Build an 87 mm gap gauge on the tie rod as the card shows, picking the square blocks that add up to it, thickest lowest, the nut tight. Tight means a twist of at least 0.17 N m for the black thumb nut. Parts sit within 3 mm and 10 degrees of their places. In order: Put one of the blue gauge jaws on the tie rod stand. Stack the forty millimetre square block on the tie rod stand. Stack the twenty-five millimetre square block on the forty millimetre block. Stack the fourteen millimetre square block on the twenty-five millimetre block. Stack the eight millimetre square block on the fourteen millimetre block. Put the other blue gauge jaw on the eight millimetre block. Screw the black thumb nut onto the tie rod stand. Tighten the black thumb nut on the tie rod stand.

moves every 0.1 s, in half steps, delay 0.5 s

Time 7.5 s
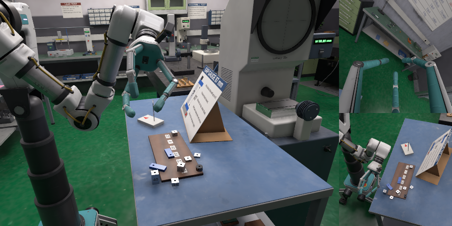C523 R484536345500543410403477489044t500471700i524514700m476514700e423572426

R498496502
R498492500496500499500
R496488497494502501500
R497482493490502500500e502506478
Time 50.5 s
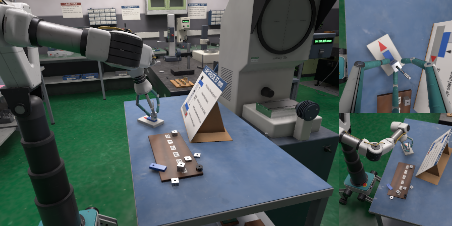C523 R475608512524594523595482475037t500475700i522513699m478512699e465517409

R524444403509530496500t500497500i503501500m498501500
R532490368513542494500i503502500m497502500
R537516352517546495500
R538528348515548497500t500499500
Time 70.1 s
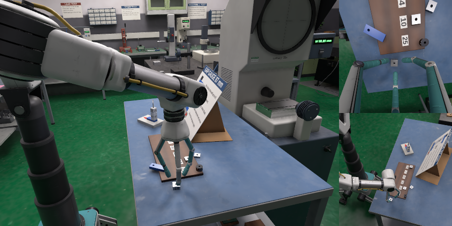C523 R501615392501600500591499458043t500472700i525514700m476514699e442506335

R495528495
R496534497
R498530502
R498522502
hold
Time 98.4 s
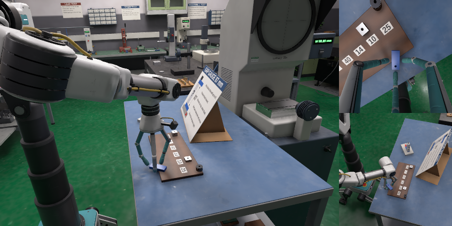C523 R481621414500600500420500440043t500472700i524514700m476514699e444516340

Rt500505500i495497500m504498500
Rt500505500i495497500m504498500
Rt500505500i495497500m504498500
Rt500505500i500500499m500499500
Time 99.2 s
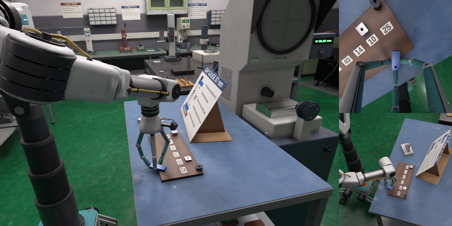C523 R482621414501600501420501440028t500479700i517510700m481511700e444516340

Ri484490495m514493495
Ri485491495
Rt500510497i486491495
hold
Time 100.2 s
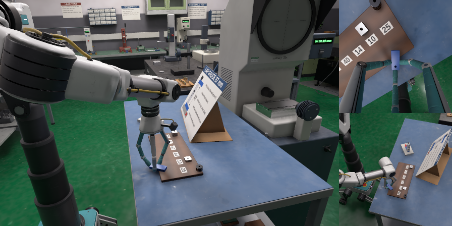C523 R481621414500600500420501440024t500482699i515510699m483509699e444517340

R494390519501482494500t500509497i487492495m509495497
R494400535503464486500t500510497i486491495m511494497e500458490
R489424549504450478500t500510497i485490494m512493496e501466494
R487452559503438474500i485489494e504476499
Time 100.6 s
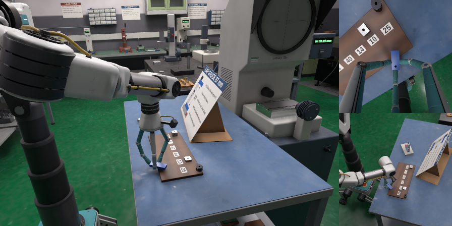C523 R481614414501600500420501440025t500481699i516509700m484510699e443514339

R486466565501434472500m512494496
R488474567499432471500
R488476567498432469500
R489476569494430468500
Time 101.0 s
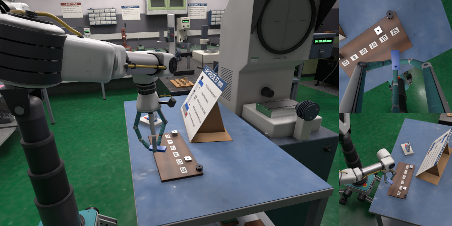C523 R481599420509600503435508424024t500482699i516509700m484509699e444508337

R489476569491430470500
R489476573487428471500
R490478575484426475500e531484540
R490478577482424476500e535476551
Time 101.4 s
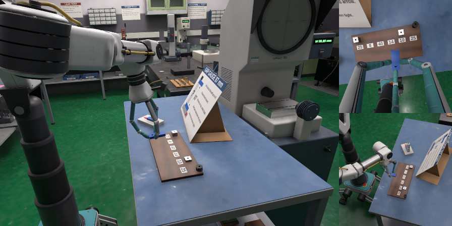C523 R481595430522597508467515407024t500482699i516509700m484509699e446506340

R492478580481422480500
R492480580479422482500
R491480582479422484500
R493482584476422485500
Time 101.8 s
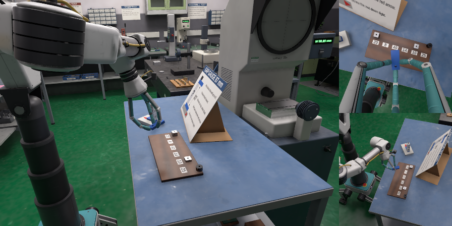C523 R480591442533593514510511401024t500482699i516509700m484510699e451504346

R493482584474420489500
R494484586473422493500
R494486588470424497500e533466587
R496488589471426501500
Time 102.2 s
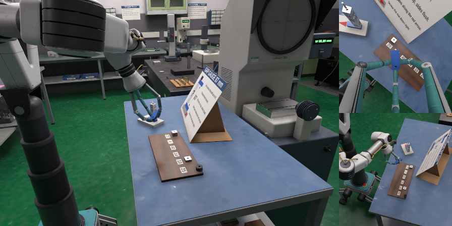C523 R479588456536591519553496416024t500482699i516509700m484510699e458500357

R496490591471428505500
R496494589470430511500
R496496587471434513500
R499496585473434515500
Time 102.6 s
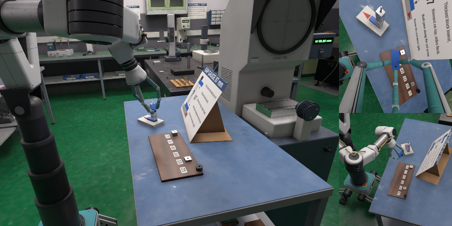C523 R478586470532593520584482450024t500482699i516509700m484510699e464495371

R497496585474434518500
R497498585476436520500
R497498581480438521500
R496498566485450518500t501511497m510494497
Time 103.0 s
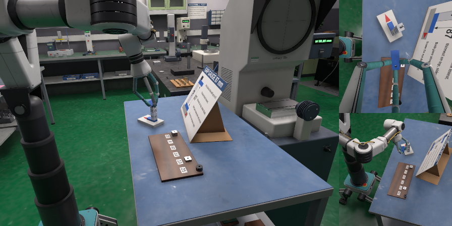C523 R477585486518598512598482496024t500482699i516509700m484510699e468492389

R497496548492462513500
R497498528495478505500
hold
R497498504
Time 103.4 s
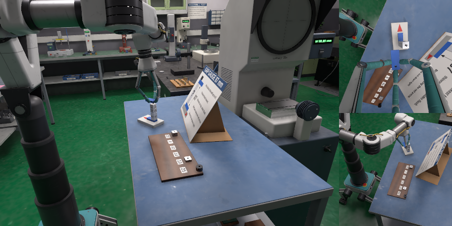C523 R476586499504600502594496534024t500482699i516509700m484510699e468495409

hold
hold
R495500515500502500500
R493502529502504502500
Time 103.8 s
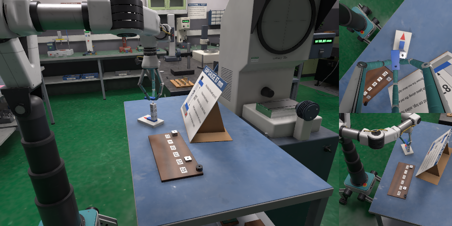C523 R476586504500600499589501546024t500482699i516509700m484509699e467496417

R490504543502506502500
R492504545502506502500
R492506535
R494506521
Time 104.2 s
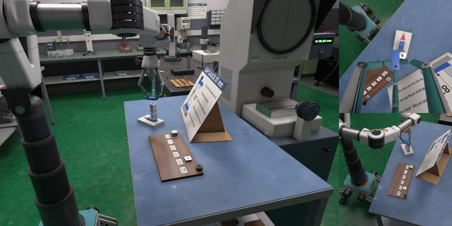C523 R476585504500600500589500545024t500482699i516509700m484509699e467496417

R496508509
R497508504
R498510502
R498508502
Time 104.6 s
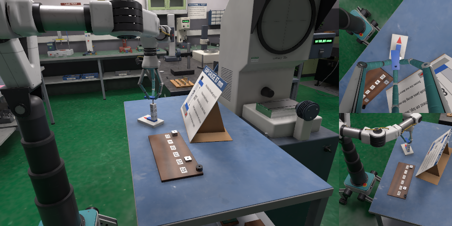C523 R475587511498600500590502543024t500482699i516509700m484509699e465498424

hold
hold
hold
R496506501500502498500
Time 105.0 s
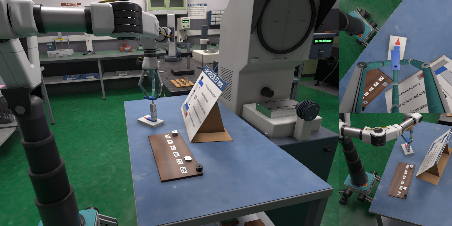C523 R475588512498600500590501543024t500482699i516509700m484509699e465499425

R496512499
R496516499
R498516500
R498514502
R498510502
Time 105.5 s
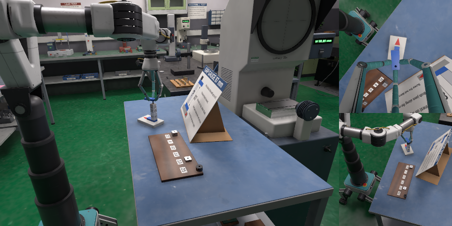C523 R475589512498600500590501543024t500482699i516509700m484509699e465500425

R498506502
hold
hold
R498500502508500501500t501510497m510496497
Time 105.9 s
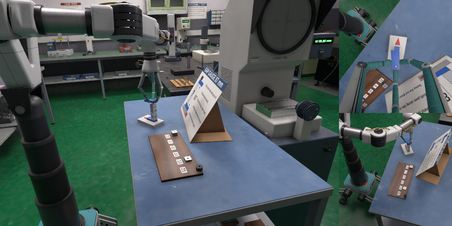C523 R475593512499600501591501542024t500482699i516509700m484509699e465501425

R498498502514500503500
R498498500499500504500
R498496502483500503500
R495498503487500494500
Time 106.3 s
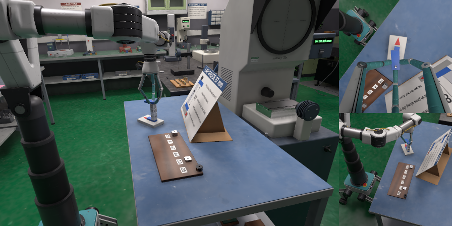C523 R475593512499600501591500542024t500482699i516509700m484509699e465502425

R495500503503500484500
R496498499511500498500
R498496498505500515500
R500498502492500509500
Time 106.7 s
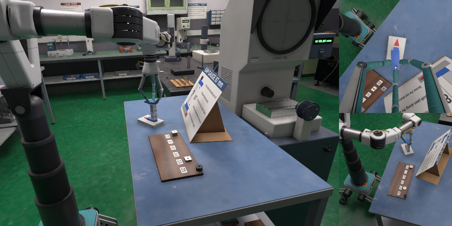C523 R475593511498600503591501542024t500482699i516509700m484510699e465502424

R497500504486500489500
R495500503492500486500
R496498501503500496500t501511496m509494497
R500498498507500505500
